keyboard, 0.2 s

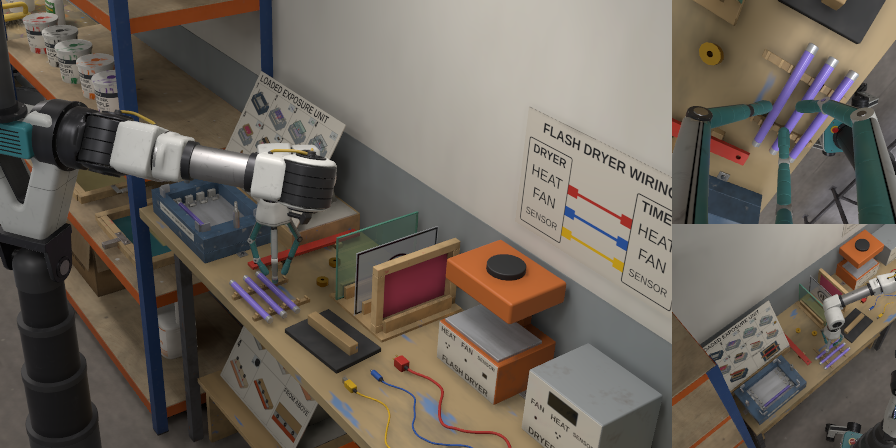R -125 1260 1928, 0 100 -1, -84 0 -55, 34, tips 0 -23 200, 20 12 199, -20 12 199. Base. Camera 1331, 1 50 86, 100 -1 0

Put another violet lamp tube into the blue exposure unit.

> f3
